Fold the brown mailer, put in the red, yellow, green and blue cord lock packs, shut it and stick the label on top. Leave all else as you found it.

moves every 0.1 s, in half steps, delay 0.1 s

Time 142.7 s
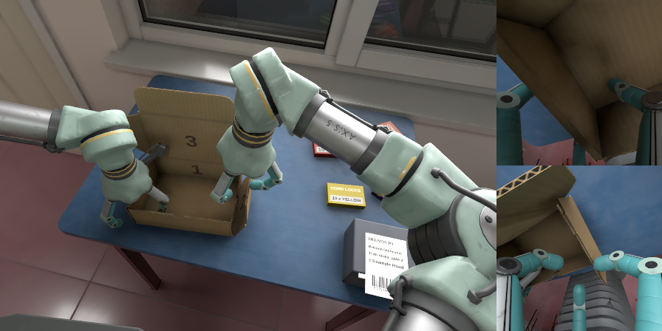C554 R499619325485599504542510410045t500469633i525515632m473516633e558573278 L442650329494600502599506485088t500552647i545474647m455474646e383564312

R624512478542414530500i502501501
R625530476547406533500
R620534477549406534500
R609532480545414531500 Lt500507502
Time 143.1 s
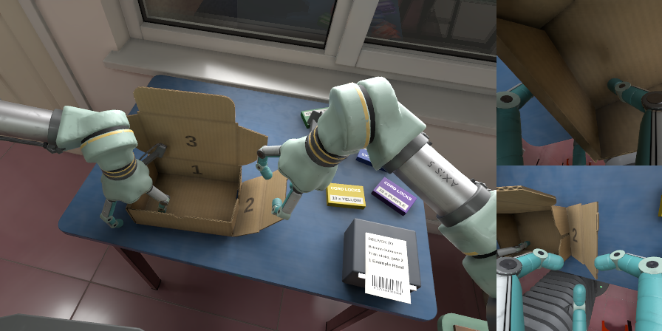C554 R521621321462591514575540447046t500469633i526515633m473516633e577579253 L442650329494600502599506485088t500552646i545474647m455474646e383564312

R593528484540424527500 Lt500507502
R572522488532440521500
R552516493523456515500
R530508496514474508500
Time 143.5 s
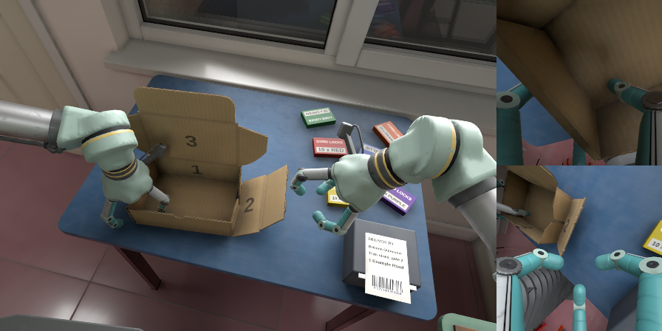C554 R533625319446583514581556483046t500469633i527516633m473516633e581583244 L442650329494600502599506485088t500551646i545474647m455474646e383564312

hold
R502500499502494501500
hold
hold
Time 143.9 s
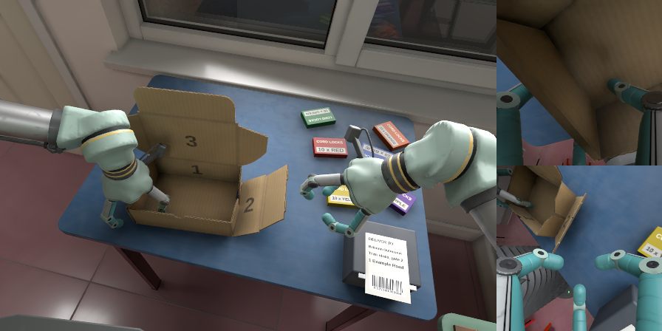C554 R535626318442581513580559492046t500469633i527516633m473516633e582584242 L442650329494600502599506485088t500551646i545474647m455474646e383564312

hold
R491516504500500506500t500496504i506503506m494503506
R484536506500500515500t500494506
R473562509499500525500
R464578511500500531500i502501502m498501502
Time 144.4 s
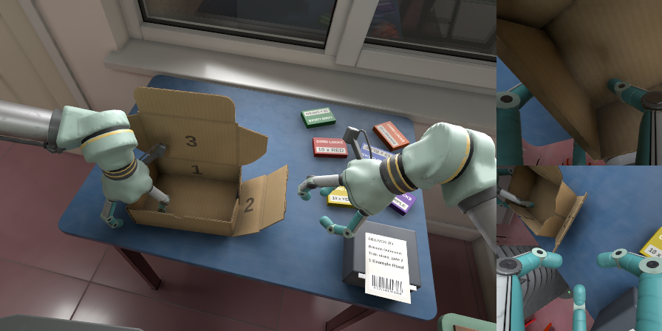C554 R534629319439578512578562493056t500464637i532518638m468518638e581586243 L442650329494600502599506485088t500552646i545474647m455474646e383564312

R455578513502500532500t500499501
R451566514502500530500
R442530513505500520500
R439494512506500510500
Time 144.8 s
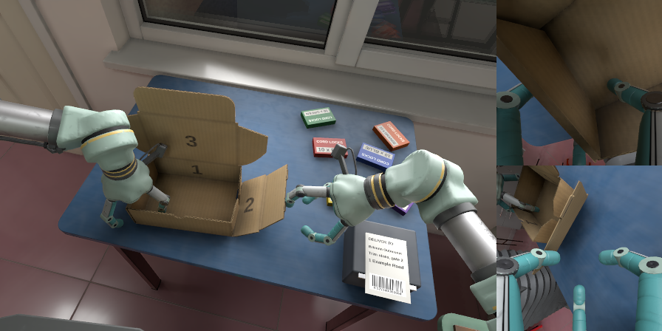C554 R528639320428568512568573493059t500463639i533519639m467519639e580593244 L442650329494600502599506485088t500551646i545474647m455474646e383564312

R431468510507500504500
R428460512508500500500 Lt500507501
R424464513508500500500
R424472513509500498500
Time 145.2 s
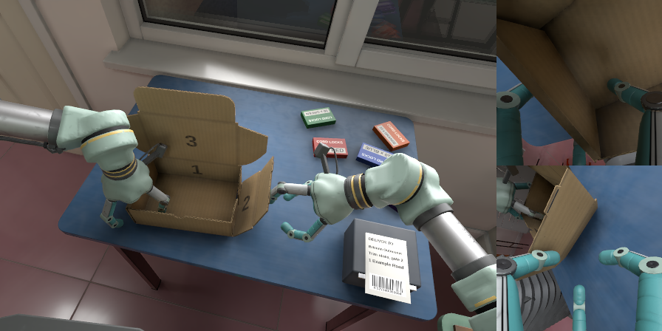C554 R518637322425564515564576496059t500463639i533519639m467519639e579595246 L442650329494600502599506485088t500552646i545474647m455474646e383564312

R422482512507500498500 Lt500506502
R422492512507500498500e485500531
R427504511507500498500
R435514511505500495500
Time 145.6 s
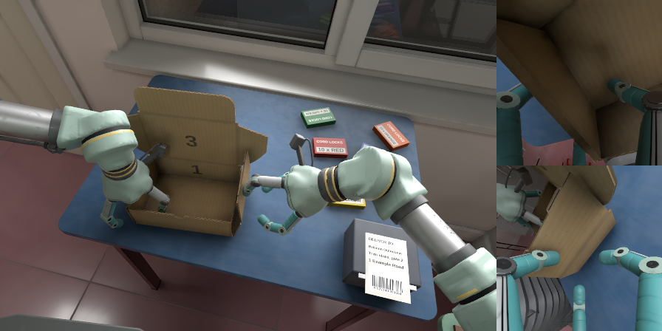C554 R506634324425564517565576499059t500463639i533519639m467519639e577595250 L442650329494600502599506485088t500551646i545474647m455474646e383564312

R447518506502502484500
R459518505498504468500
R468516502493506450500t500499501
R475516499491508435500t500498501
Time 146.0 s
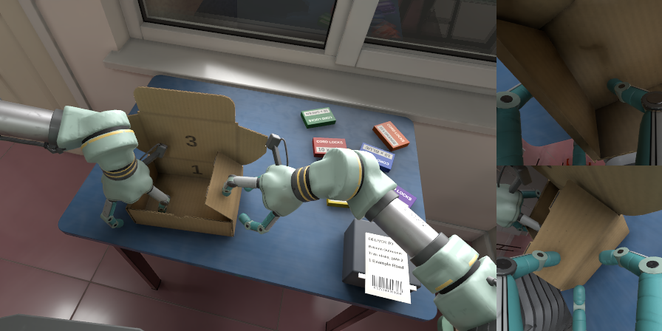C554 R497636326430569519570571500058t500464638i533519639m467519639e575595255 L442650329494600502599506485088t500551646i545474647m455474646e383564312

R482518499489510425500t500497501
R487522501490512421500
R492524500491512427500t500498501
R494528498492510438500
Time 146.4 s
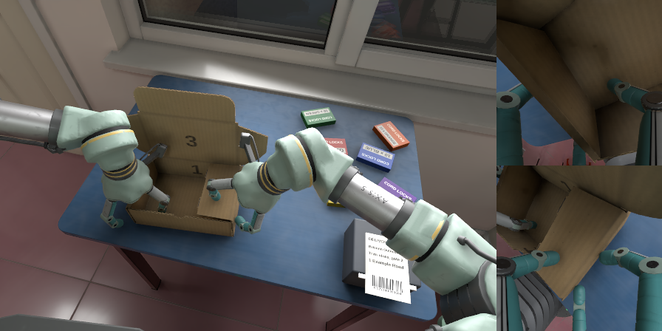C554 R494640325460590517591542494060t500462639i533519639m467519639e568586266 L442650329494600502599506485088t500551646i545474647m455474646e383564312

R499532498491508450500
R500536494492506462500
R500538492493504471500t500501500 Lt500506502
R501538488496502478500
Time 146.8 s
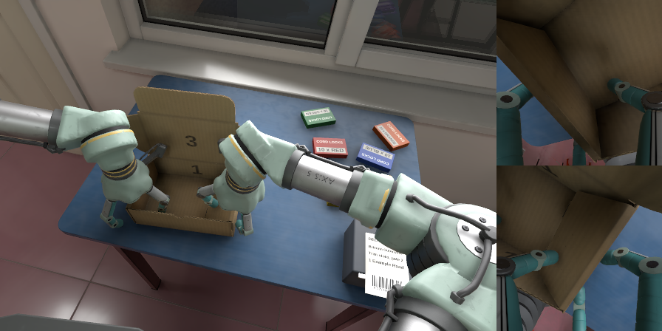C554 R495645325489598514598513488061t500461639i533519639m467519639e559580277 L442650329494600502599506485088t500552646i545474647m455474646e383564312

R503534488496502482500
R509530490497502487500t500501500
R508520494t500502500
R505510495499500496500
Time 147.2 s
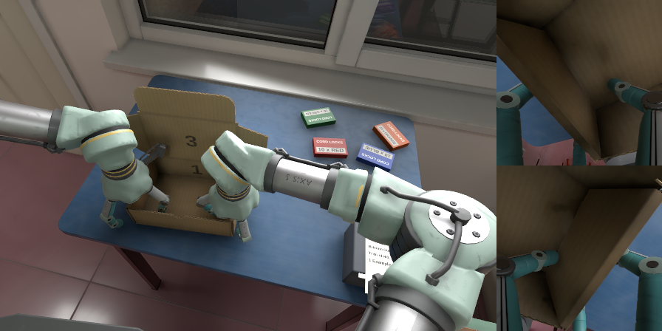C554 R496651323501599512599501486060t500461639i533519639m467519639e555580281 L442650329494600502599506485088t500552646i545474647m455474646e383564312

R502504499
Rt500502500
Lt500506502
R500500500
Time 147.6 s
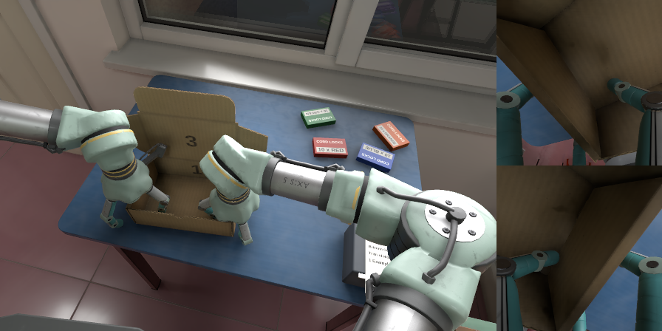C554 R496652323502599512599500486060t500462640i533519639m467519639e554580281 L442650329494600502599506485088t500552646i545474647m455474646e383564312

hold
Rt500501500i492496494m508496494
R500502500t500500499i489494494m511494494
Rt500500499i490494495m510494495
